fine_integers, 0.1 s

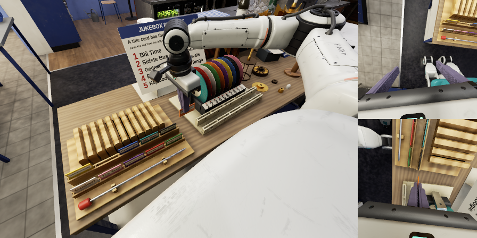R 414 -327 914, -2 -13 -99, 99 -13 -1, 2. L 271 280 1063, 0 0 -100, 12 -99 0, 128. Base. Head -41 49. Camera 130 -51 1301, 50 -43 -75, -65 -76 0
41424,-32657,91439,22914,20176,-1597,172,27063,27988,106292,-31359,-1868,-5,12800,0,0,0,-7095,8486

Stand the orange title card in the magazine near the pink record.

40610,-37792,91430,22897,20137,-1686,0,27007,27995,106209,-31341,-1861,12,12800,-3,-3,-3,-7089,8463
